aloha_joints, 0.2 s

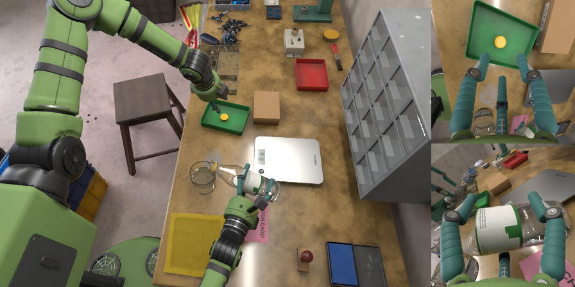R joints 51 -13 -92 54 -128 -11 -4, 461 345 805, 30 95 -7, 95 -29 10, 80. L joints 7 119 -47 109 -94 37 140, 328 594 828, 19 28 -94, 79 53 32, 46. Torso joints 637. Camera 414 13 1507, -10 52 -85, 99 10 -5
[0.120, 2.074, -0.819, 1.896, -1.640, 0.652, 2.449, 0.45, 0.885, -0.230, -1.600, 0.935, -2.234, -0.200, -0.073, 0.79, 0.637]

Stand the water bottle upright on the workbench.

[0.120, 2.076, -0.820, 1.898, -1.640, 0.651, 2.450, 0.45, 0.913, -0.209, -1.617, 0.989, -2.138, -0.156, 0.066, 0.75, 0.638]
